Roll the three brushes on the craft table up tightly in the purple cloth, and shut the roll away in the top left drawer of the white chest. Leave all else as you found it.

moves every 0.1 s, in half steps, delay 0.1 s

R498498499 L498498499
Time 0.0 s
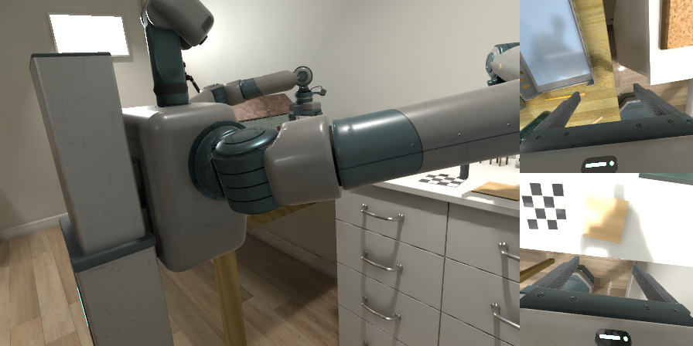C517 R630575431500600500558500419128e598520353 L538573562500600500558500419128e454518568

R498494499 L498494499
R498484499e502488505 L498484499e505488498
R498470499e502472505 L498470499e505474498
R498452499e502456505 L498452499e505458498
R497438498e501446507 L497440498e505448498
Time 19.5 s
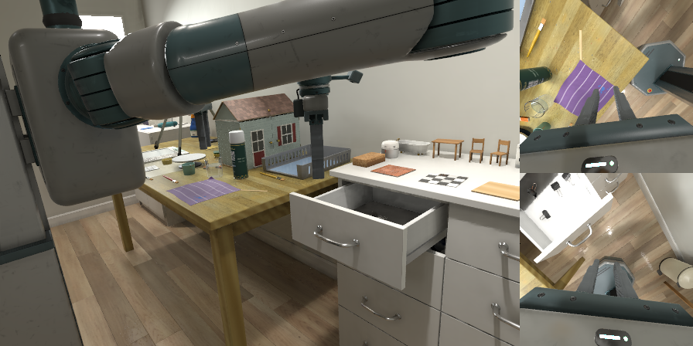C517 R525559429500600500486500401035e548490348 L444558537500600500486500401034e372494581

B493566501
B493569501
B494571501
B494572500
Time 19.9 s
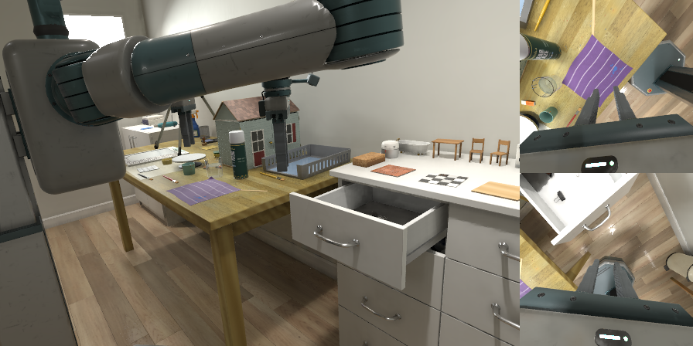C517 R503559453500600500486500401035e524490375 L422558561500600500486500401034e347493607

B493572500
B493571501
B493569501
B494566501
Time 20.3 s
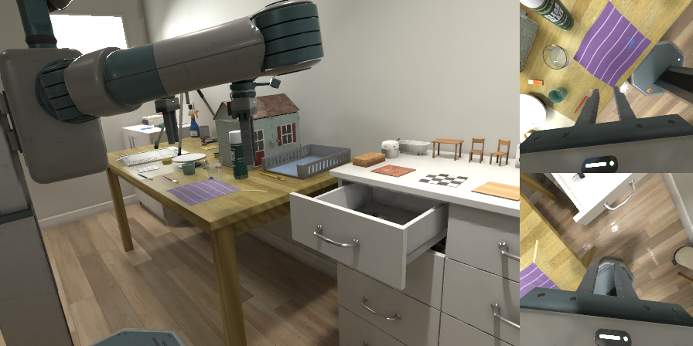C517 R483559477500600500487500401035e503490398 L401558584500600500486500401034e326493630

B494562501
B495558501
B495553500
B496547500
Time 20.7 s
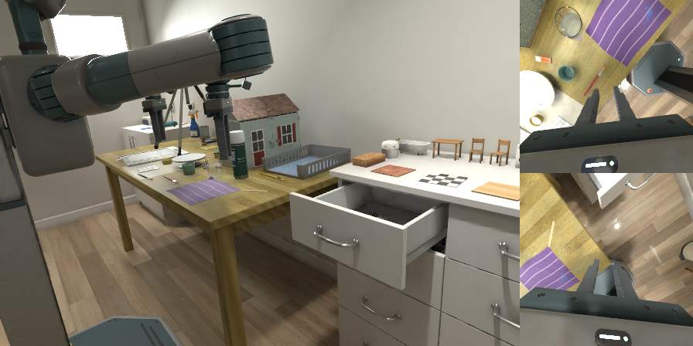C517 R467559494500600500487500401035e490490413 L385559601500600500486500401034e312494644

B496540501
B497533501
B497525500
B498517500
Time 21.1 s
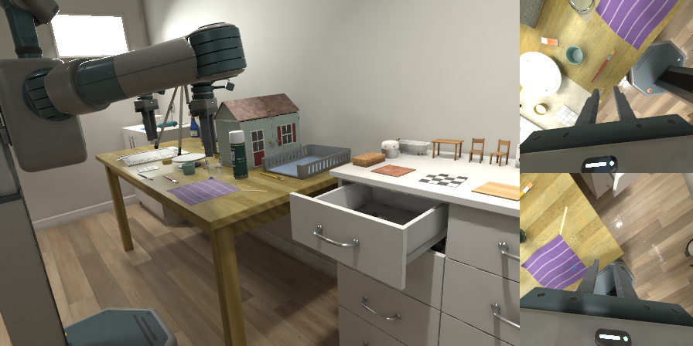C517 R455559508500600500487500401035e478491426 L373559615500600500486500401034e300494657

B499509500
hold
hold
hold
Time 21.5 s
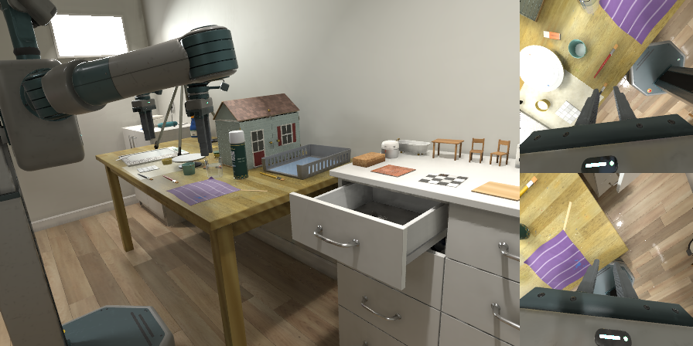C517 R451559511500600500487500401035e475491429 L370558618500600500486500401034e297493661

hold
hold
R492518520500514500540 L505518497500512500500
R490542541500528500540 L516540492500526500500
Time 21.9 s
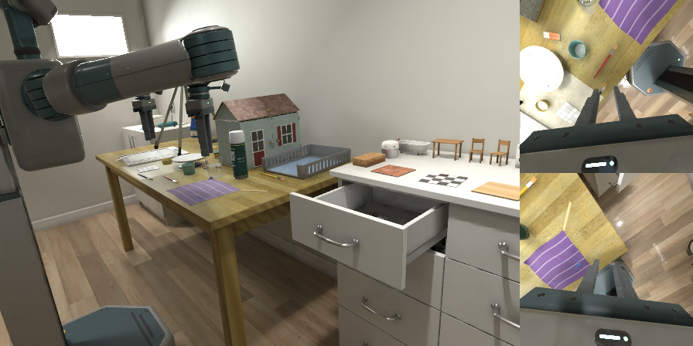C517 R452559511500600500487500401035e475491430 L370558618500600500486500401034e297494661

R484570568500544500540 L529570487500544500500
R480586586500554500535 L536590483500556500500
R476594596502562499500 L540602481500562500500
R476598599502564499500e515552619 L542604480499566498500
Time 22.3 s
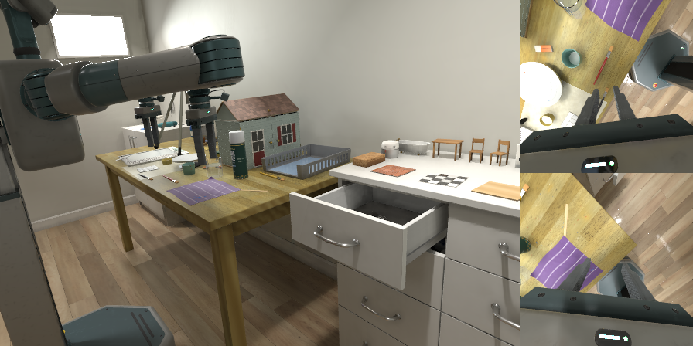C517 R450569520500600499467499406075e478495441 L374568616499600500467500406034e302498661

R474598600502566499500 L542604480499566498500
R475600597502564499500 L540602481501564497500
R478606586502558499500 L534588482501556497500
R482608573502548499500 L526568486501544497500
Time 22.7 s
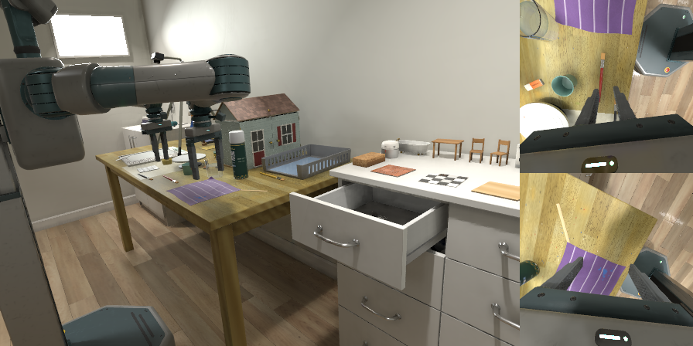C517 R445587538500600499432499427110e479507465 L382588613499600500431499427034e313510660

R489594547502532499500 L515540490
R492578523e493550529 L506518494500512500500
R497560506e496534509 Le507498501
R497546499
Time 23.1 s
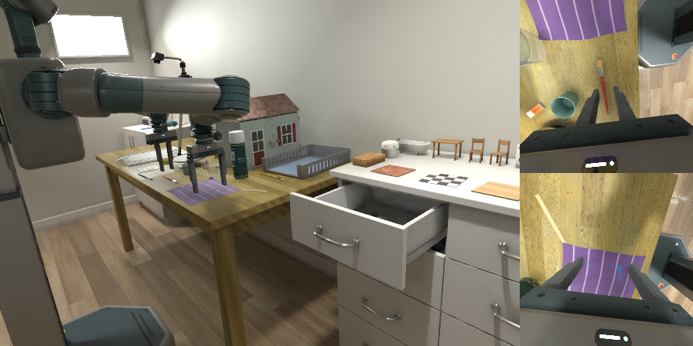C517 R444601546500600499420499440110e478515472 L384595612500600500421500439034e316513659

R499528498
hold
hold
hold
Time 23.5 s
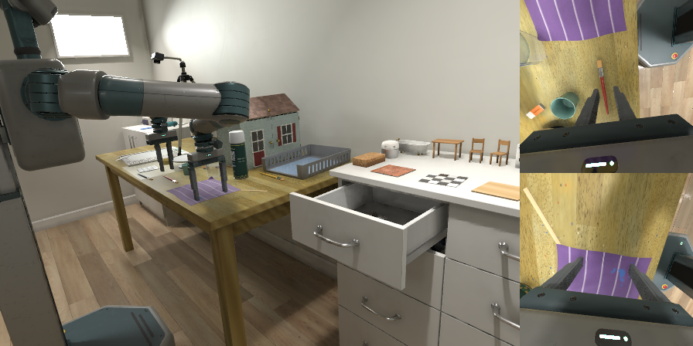C517 R443607546500600500420500441110e478518472 L384595612500600500421499439034e316512660

R490504485
R484504470
R494504451
R515504435
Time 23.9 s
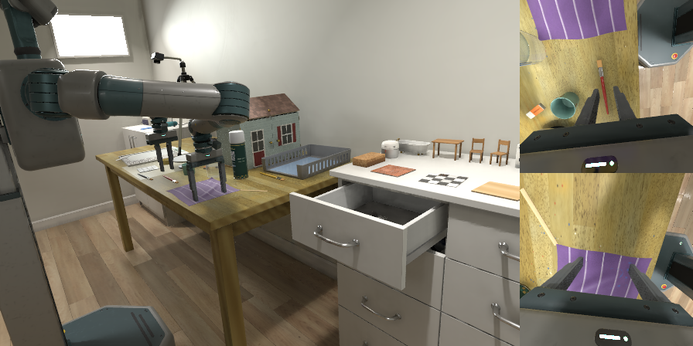C517 R442607543500600500420500441110e478518469 L384595612500600500421499439034e316512660

R537504424500500500500
R550504419
R555504416
R558504417e498484406
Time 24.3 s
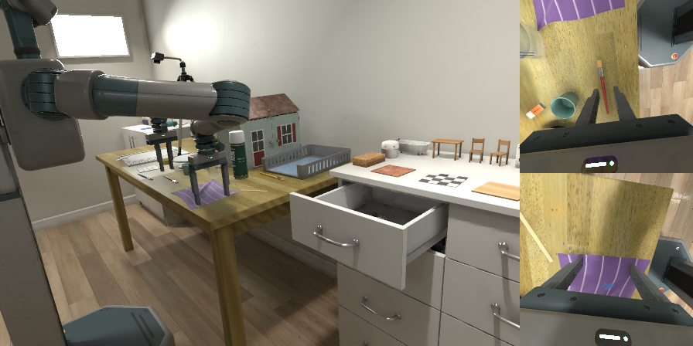C517 R449607532500600500420500441110e478517455 L384595612500600500421499439034e316512660

R558504417e494484408
R558504417e492482412
R558504417
R555498421
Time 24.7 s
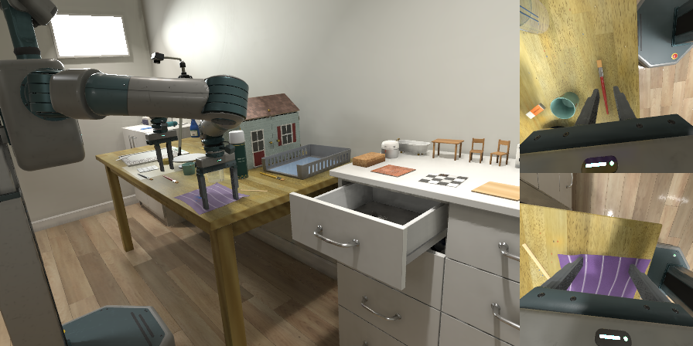C517 R457607521500600500420500440110e478515444 L384595612500600500421499439034e316512660

R544468438
R529434460
R513412482 L499498498
R502414495
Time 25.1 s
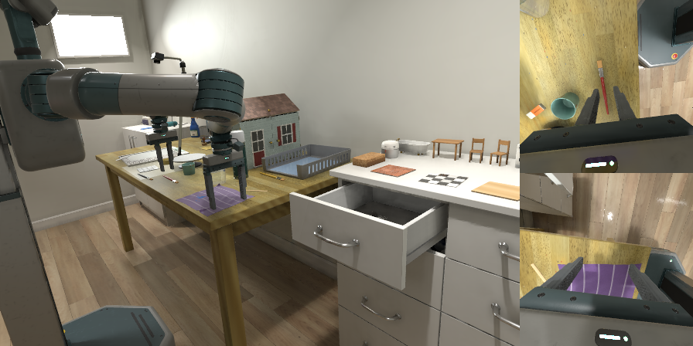C517 R464599511500600500420500440110e475509430 L385594612499600500421499439034e316512660

R498442496
hold
hold
hold
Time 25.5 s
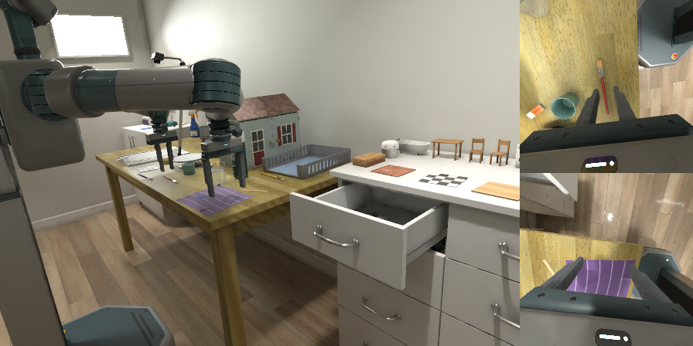C517 R464592511500600500420500441110e475506429 L385595612500600500421499439034e316512660

hold
hold
hold
R497500524500486500460 L518492488502488499540
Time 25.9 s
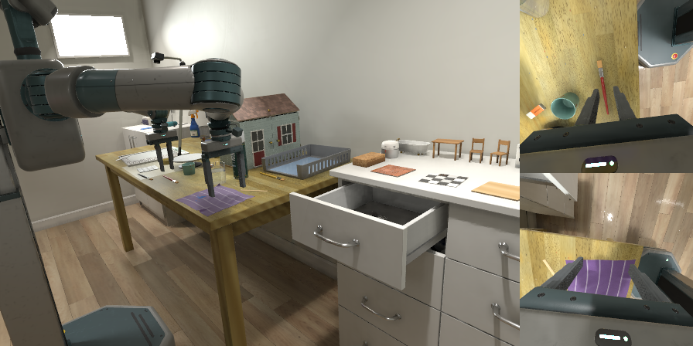C517 R464592511500600500420500441110e475506429 L385595612500600500421499439034e316512660

R498504551500470500460e515500558 L541484476502476499540
R498508585500452500460e521500595 L571474460499460498540
R497512606500440500460e522500613 L594468450499448498534
R496514620502432499460 L605464442500440500500
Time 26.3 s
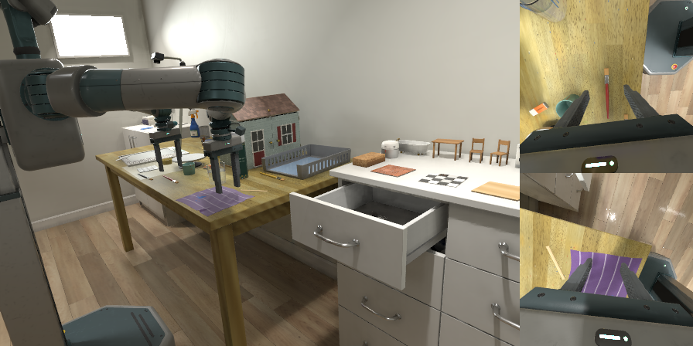C517 R464593520500600500431500427053e477506436 L392592608500600500431500428098e323512658

R497516622502430499482 L609460440500436500500
R496532604502442499500 L610462439500436500500
R496548577502458499500 L611464441499436498500
R496554548 L613468444499438498500e609486444
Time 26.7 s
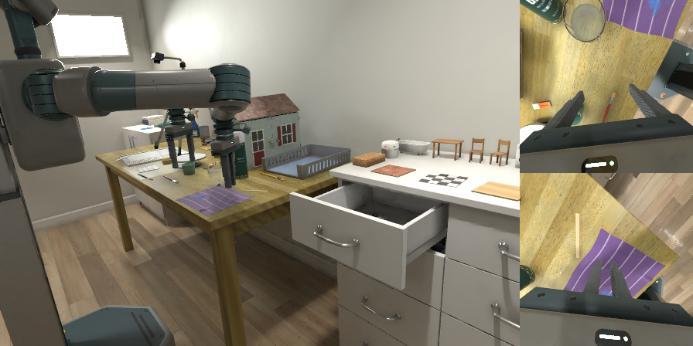C517 R464598539500600500462499407020e479508456 L410586598500600500461500408108e342511652

R496550522502490499500e497530533 L615470448501438497500e607488436
R498542508 L617472451501438497500e601486435
R498534501 L614474455501438497500e597492430
R497524499 L599480461501446497500
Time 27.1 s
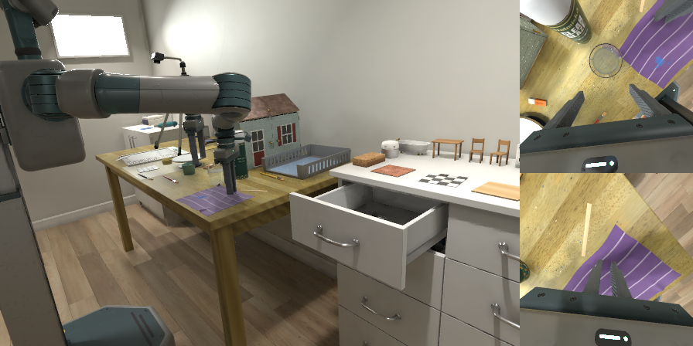C517 R464606543500600500469500405020e479512463 L430581590500600500496500400108e360508642

L577486470499458498500
L547490482499474498500
hold
L506498499
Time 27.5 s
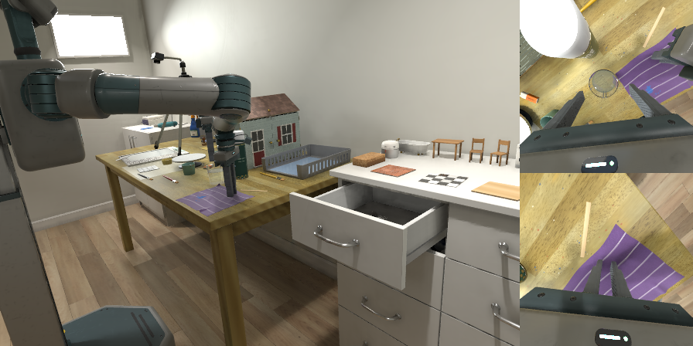C517 R464607543500600500469500405020e479514464 L442579585500600500519500402108e372508633

hold
hold
L506520506
L510540510
